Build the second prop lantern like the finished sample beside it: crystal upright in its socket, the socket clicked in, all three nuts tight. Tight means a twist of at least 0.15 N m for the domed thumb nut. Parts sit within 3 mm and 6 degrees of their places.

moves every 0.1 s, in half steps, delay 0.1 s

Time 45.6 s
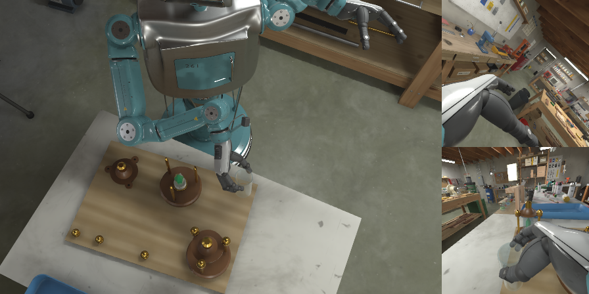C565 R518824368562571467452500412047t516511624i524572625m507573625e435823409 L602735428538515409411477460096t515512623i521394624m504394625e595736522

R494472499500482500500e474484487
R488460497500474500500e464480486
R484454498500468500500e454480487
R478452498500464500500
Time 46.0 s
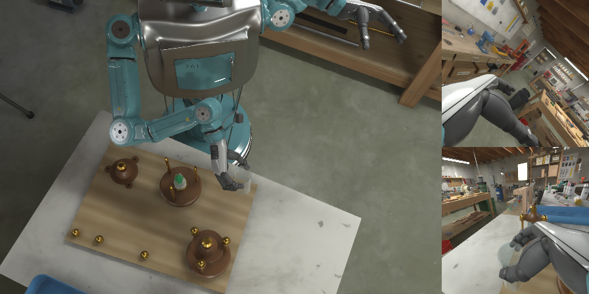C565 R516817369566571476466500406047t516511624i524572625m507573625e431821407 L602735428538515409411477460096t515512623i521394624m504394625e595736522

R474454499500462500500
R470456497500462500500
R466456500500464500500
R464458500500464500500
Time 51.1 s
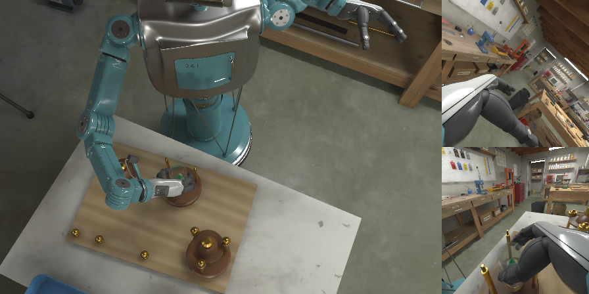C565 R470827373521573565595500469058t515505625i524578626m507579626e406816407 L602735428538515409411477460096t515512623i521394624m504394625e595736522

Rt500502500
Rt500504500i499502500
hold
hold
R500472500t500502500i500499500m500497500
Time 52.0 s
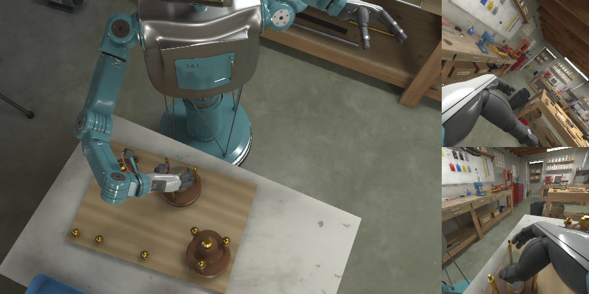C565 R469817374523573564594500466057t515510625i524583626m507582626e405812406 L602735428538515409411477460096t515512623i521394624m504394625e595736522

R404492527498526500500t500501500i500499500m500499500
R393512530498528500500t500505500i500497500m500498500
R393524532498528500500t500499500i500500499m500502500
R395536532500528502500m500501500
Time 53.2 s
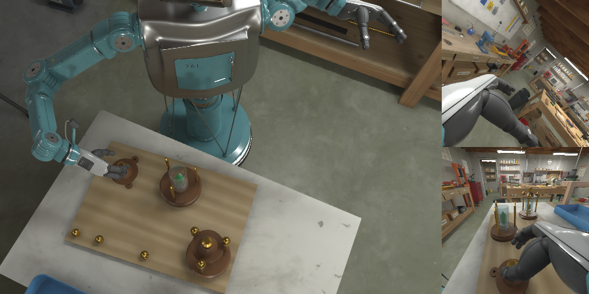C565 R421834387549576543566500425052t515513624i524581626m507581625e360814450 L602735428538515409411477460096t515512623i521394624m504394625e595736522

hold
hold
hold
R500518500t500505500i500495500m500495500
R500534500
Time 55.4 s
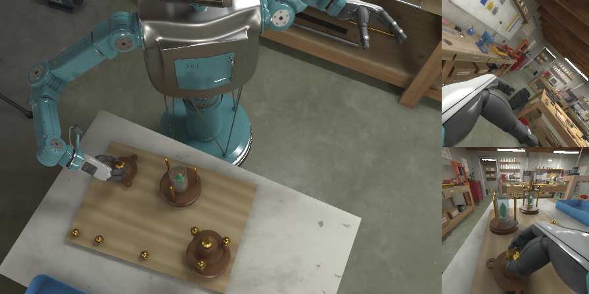C565 R422841388548576543566500425020t515527624i524561625m507564625e361816451 L602735428538515409411477460096t515512623i521394624m504394625e595736522

R500470500t503525492i498487496m499488496
R500484500
Rm499488495
R500498500
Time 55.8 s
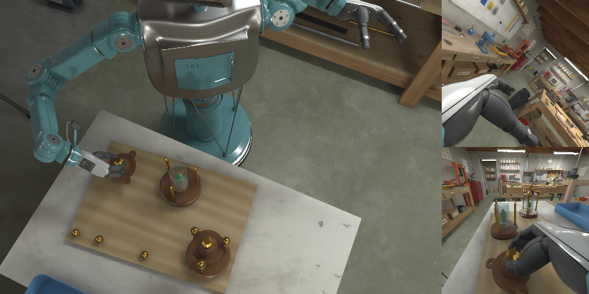C565 R422836387548576543566500425020t515527624i524561625m507564625e360815450 L602735428538515409411477460096t515512623i521394624m504394625e595736522

hold
R500496500500502500500
R502476500500508500500
R504452500500514500500
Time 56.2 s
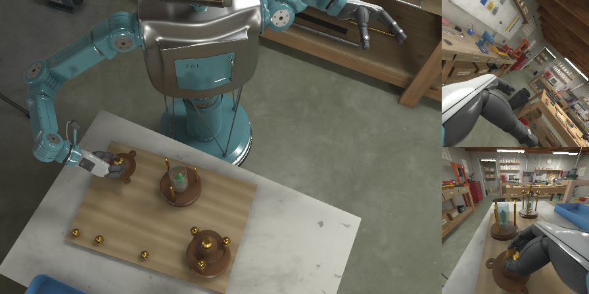C565 R422835387549576542565500424020t515527624i524561625m506564625e360815451 L602735428538515409411477460096t515512623i521394624m504394625e595736522

R516428496498522500500e481456508
R529416493498526502500
R543416489500528502500
R555422486500530500500
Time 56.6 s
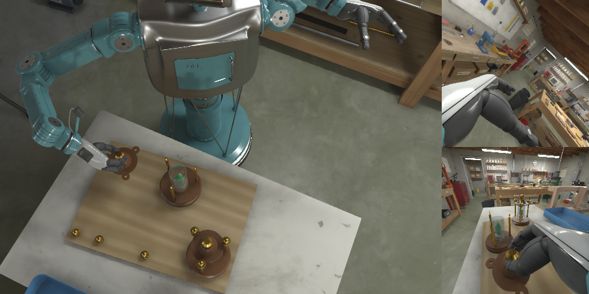C565 R428818386555577532550501413020t515527624i524561625m506564625e356804451 L602735428538515409411477460096t515512623i521394624m504394625e595736522

R566430483498530500500
R574438482498530500500
R582448479500528500500
R586458476500528500500
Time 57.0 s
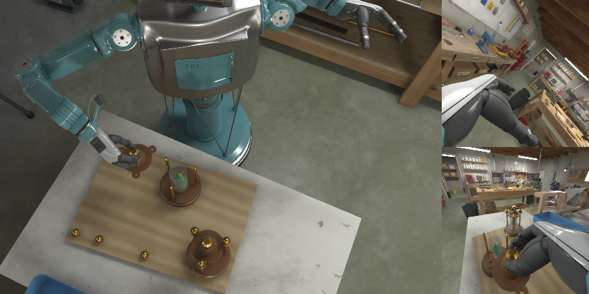C565 R441806382559578520533500405020t515527624i524561625m506563625e358801444 L602735428538515409411477460096t515512623i521394624m504394625e595736522

R590470474500530500500
R592482476500530502500
R586500478498528502500
R574516482498526500500
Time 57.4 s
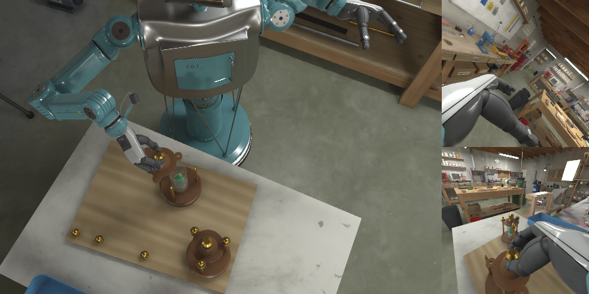C565 R462801376561579506510501400020t515527624i524561625m506564625e375806421 L602735428538515409411477460096t515512623i521394624m504394625e595736522

R547530489500520500500
R522534496500512500500
R506524499t504525491
hold
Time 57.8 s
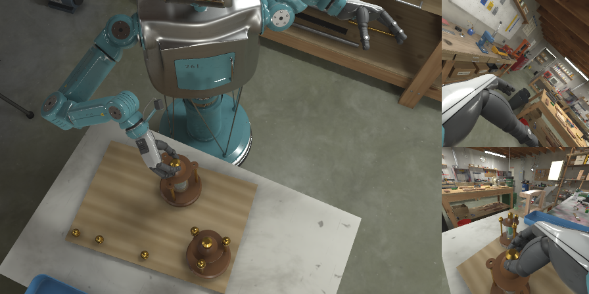C565 R469807374561579500500500400020t515527624i524561625m506563625e381809418 L602735428538515409411477460096t515512623i521394624m504394625e595736522

hold
hold
R500500500498500500500
R500502500
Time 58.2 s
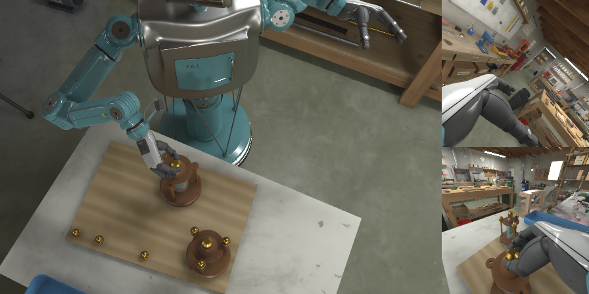C565 R469807374561579500500500400020t516527624i524561626m506563625e381809418 L602735428538515409411477460096t515512623i521394624m504394625e595736522

R500506500
R500508500
R500512500
R500514500
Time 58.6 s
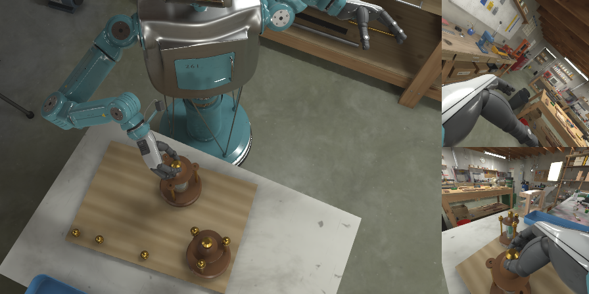C565 R469809374561579499500499400020t516527624i524561626m506564625e380810419 L602735428538515409411477460096t515512623i521394624m504394625e595736522

R500514500
R500512500
R500508500
hold
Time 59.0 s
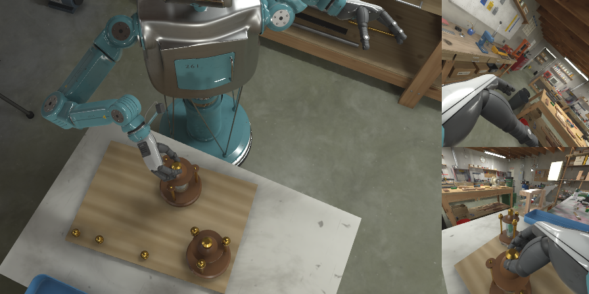C565 R469811374561579499500499400020t516527624i524561625m506563625e380811420 L602735428538515409411477460096t515512623i521394624m504394625e595736522

hold
Rt501513497i498493498m500494498
Rt501500500i500499500m500499500
Rt500499500i500501500m500501500
Rt500499500i500502500m500502500
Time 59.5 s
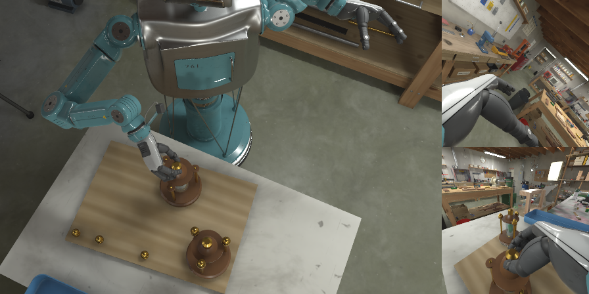C565 R469811374561579499500499400023t516525624i524562626m507564626e380811420 L602735428538515409411477460096t515512623i521394624m504394625e595736522

Rt500499500i500502500m500502500
Rt500498500i500503500m500503500
Rt500493500i500510500m500508500
Rt500494500m500507500
Rt499498500
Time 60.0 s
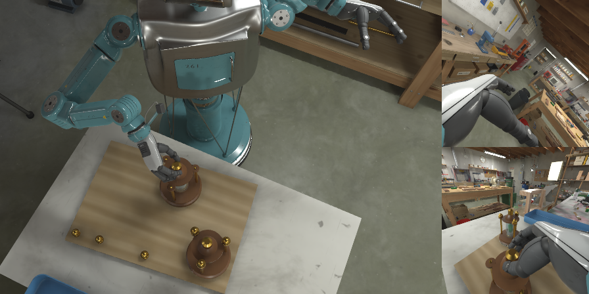C565 R469812374561579499500499400034t516521624i524569626m507571625e380811420 L602735428538515409411477460096t515512623i521394624m504394625e595736522

hold
R500488500
R500468500
R500452500i499500500
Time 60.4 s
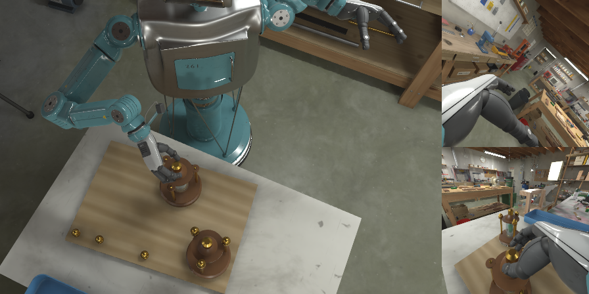C565 R469811374561579499500499400038t515520624i524573626m507573626e380811419 L602735428538515409411477460096t515512623i521394624m504394625e595736522

R500444500
R500454500
R500476500
hold
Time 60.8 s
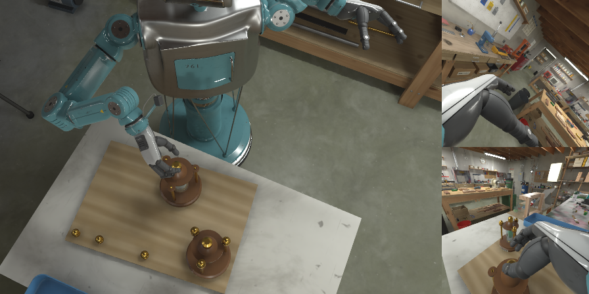C565 R469800374561579499500499400038t515520624i524574626m507573626e383806415 L602735428538515409411477460096t515512623i521394624m504394625e595736522

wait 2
Rt500499500i500501500m500499499
Rt500492501i499509501m499490495
Rt500481501i496521501m498478479
Rt500473500i495526499m499472460
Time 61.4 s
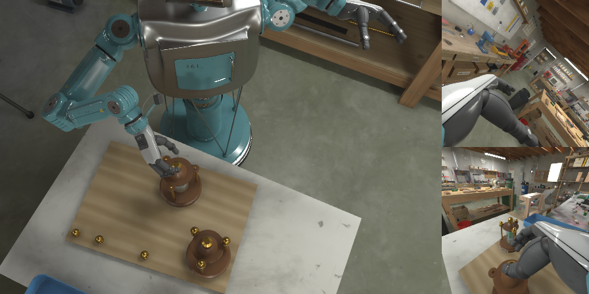C565 R469800374561579499500499400040t515518625i523576626m507570624e383806415 L602735428538515409411477460096t515512623i521394624m504394625e595736522

Rt500476498i494522497m501481461
Ri495512497m501493476
Rm501498491
Rm500500495
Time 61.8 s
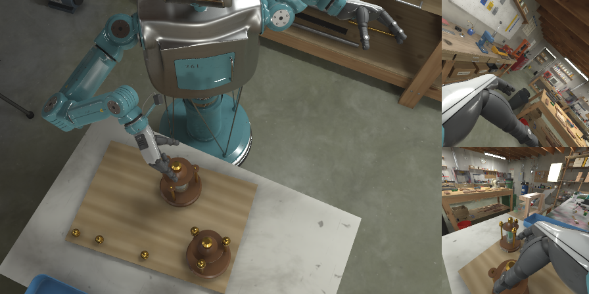C565 R469800374561579499500499400069t515489623i516605624m506543580e383806415 L602735428538515409411477460096t515512623i521394624m504394625e595736522

Rm500501495
R495504489500498502500t501509501i500495501
R487508469499492508500t501515501i500489501
R478518446500488516500t500514501i500487501
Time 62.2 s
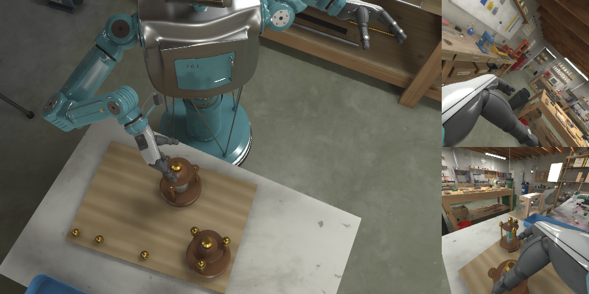C565 R469800373561580500500499400068t515490624i515604624m506544575e383806415 L602735428538515409411477460096t515512623i521394624m504394625e595736522

R472532429498486520500t500512500i500486500
R467542421497484525500t500512500i500487500
R465546419497482525500t500511500i500487500
R467548419497482525500t500505500i500495501
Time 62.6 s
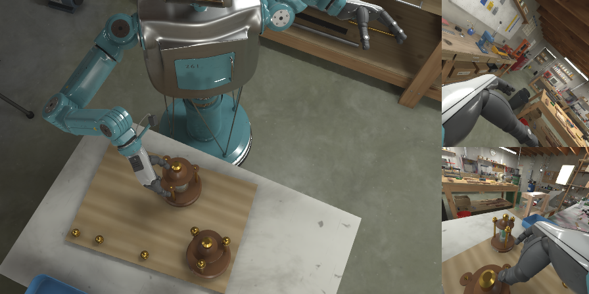C565 R462808357546589505513499401039t516510625i515584625m506544574e385805413 L602735428538515409411477460096t515512623i521394624m504394625e595736522

R469552421495484525500t499500500i500498500
R469552423493484525500t500498500
R467554423493484525500t500503499i500494499m500500499
R470556425493484525500t500501500i500498500m500499500
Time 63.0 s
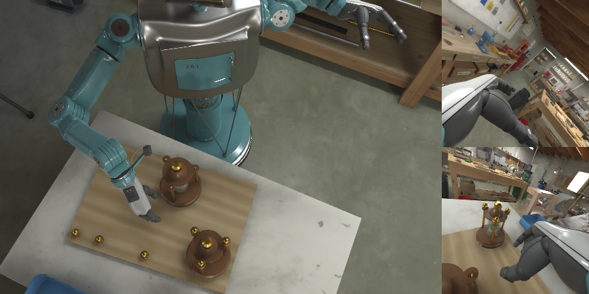C565 R455817342531595508524500403034t515512625i515580625m506544574e389804410 L602735428538515409411477460096t515512623i521394624m504394625e595736522

R470560427491482525500t500502500i500498500m500499500
R472564431489482525500t500507500i500494500m500500499
R475566436489484523500t500502500i500501500m500501500
R480562448490486521500
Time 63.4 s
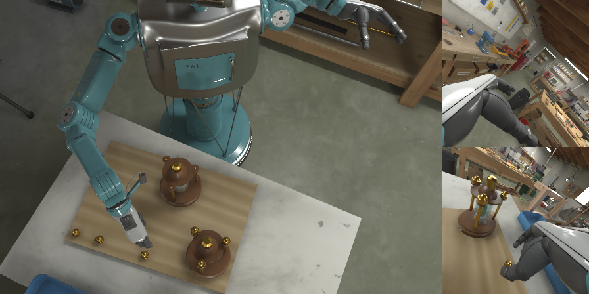C565 R448830327513599505537500407029t515516624i515576625m506543574e397804406 L602735428538515409411477460096t515512623i521394624m504394625e595736522

R488552467492490517500m500500501
R494534485493494511500
R497516494
R500504498
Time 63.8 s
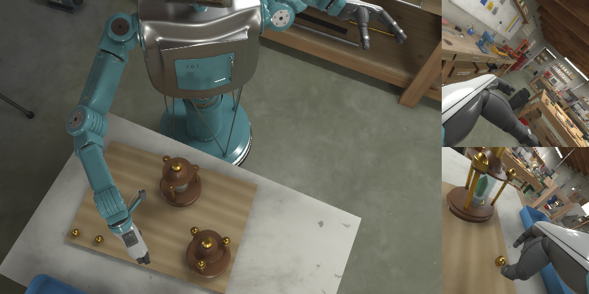C565 R444842319500600500544500410029t515516624i515578625m506544574e403805404 L602735428538515409411477460096t515512623i521394624m504394625e595736522

hold
hold
R500516500500492500500t500506500i500495500
R500534500500482500500
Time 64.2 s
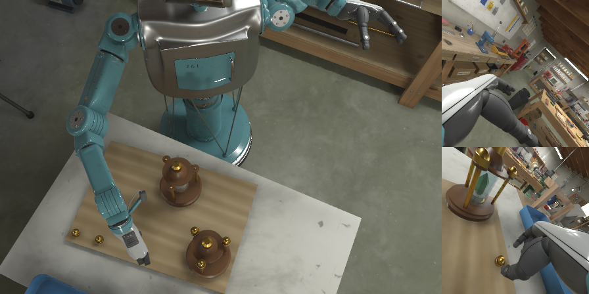C565 R444843319500600500546500411028t515517624i515577625m506544574e403805404 L602735428538515409411477460096t515512623i521394624m504394625e595736522

R500542500500478498500
R500542500500480498500t500504500i500496500
R502534500500488500500t500504500i500496500
R500524500t500504500i500496500
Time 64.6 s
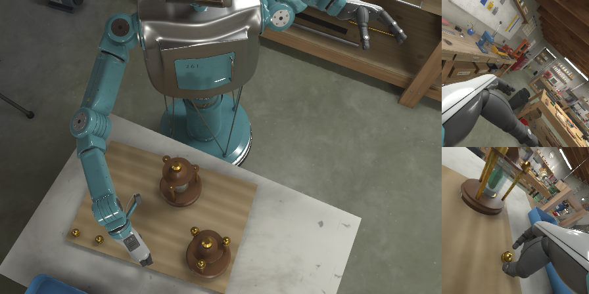C565 R444852319500600500558500418019t515523624i516571625m506543574e406808405 L602735428538515409411477460096t515512623i521394624m504394625e595736522

R500512500t500504500i500496500
R500504500t500504500i500496500
Rt500504500i500496500
Rt500505500i500496500
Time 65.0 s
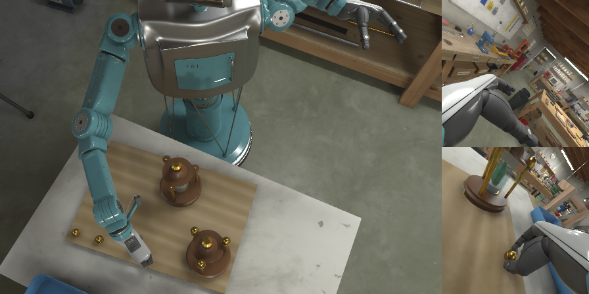C565 R444853319500600500558500418013t515527625i516567625m506543574e406809405 L602735428538515409411477460096t515512623i521394624m504394625e595736522

Rt500505500i500496500
Rt500501500i500499500
R500492500t500506498i500495498m500500499
R500484500t501511497i501490497m500500497
R500470498t501513496i502488496
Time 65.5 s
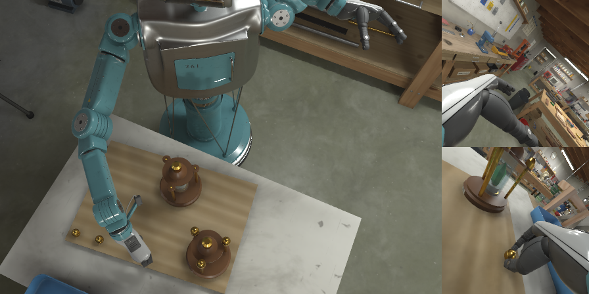C565 R444852319500600500558500418010t515530624i515565625m506544573e406808405 L602735428538515409411477460096t515512623i521394624m504394625e595736522

R500462500t501510497i502490497m500500497
R500464500t500506499i500494499m500500497
R500472500t500505499i500495499m500500497e494480497
R500482500m500500497e496486498
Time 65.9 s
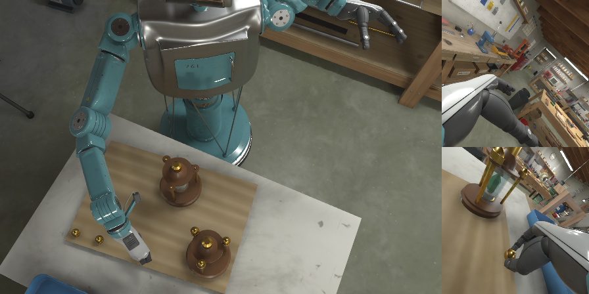C565 R444845319500600500558500418010t515530624i515565625m506544569e405805404 L602735428538515409411477460096t515512623i521394624m504394625e595736522

Rm500500497
Rm500500497
hold
R500496502
R505472508500492500500
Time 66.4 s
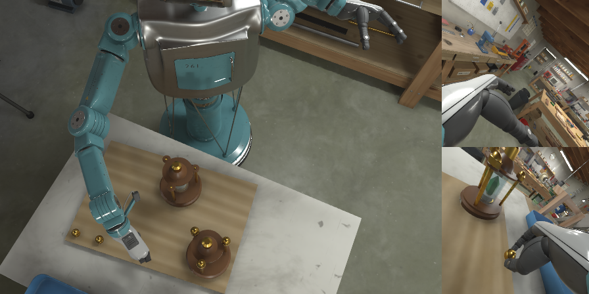C565 R444844319500600500558500418010t515530624i515565625m506544566e405804404 L602735428538515409411477460096t515512623i521394624m504394625e595736522

R510446515500486500500
R522426534500480500500
R534420553500474500500
R541420564500472500500t500506498m500501500
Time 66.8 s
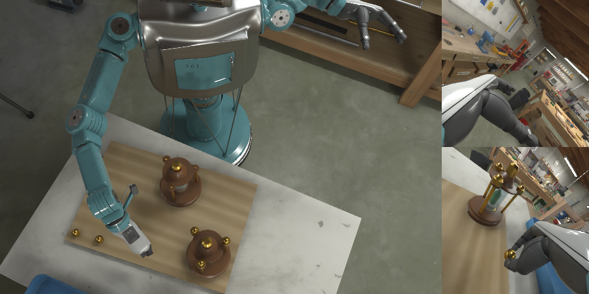C565 R447834322500600500565500424010t515530624i515565625m506544565e403801404 L602735428538515409411477460096t515512623i521394624m504394625e595736522

R546426571502472500500t500508498i501493498m500501499
R549434577502472500500t500509498i501491498m500501498
R553438579502472500500t501510497i502490497e492482501
R555444582502472500500t501511497i501489497
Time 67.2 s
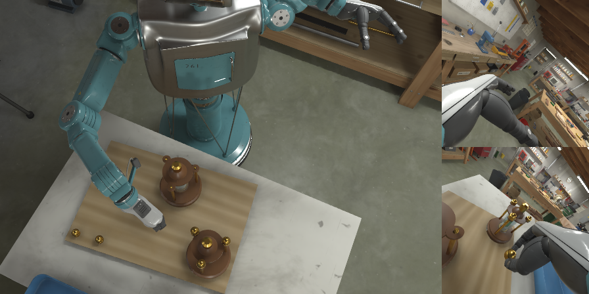C565 R458817339500600499581500441010t515530624i515565625m506545564e399797404 L602735428538515409411477460096t515512623i521394624m504394625e595736522

R556450584502472500500t502512496i502488496m500500499
R556456586502472500500
R558462590502470500500t501512497i502488497
R561474592502470500500
